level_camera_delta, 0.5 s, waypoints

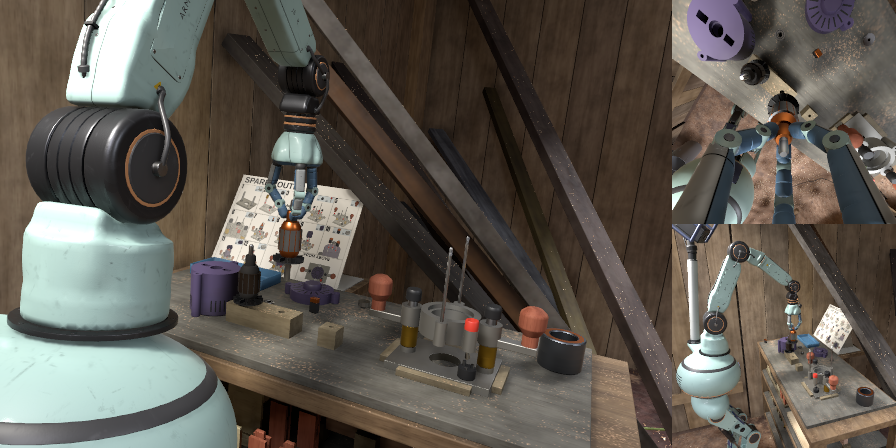R -68 165 978, -1 100 0, 97 1 -26, 14, tips 0 -15 146, 12 8 147, -13 8 146. Base. Camera 422, 2 18 98, 100 -9 0

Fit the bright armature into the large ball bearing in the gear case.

R592448467500503499486t500518490i478486485m520488486
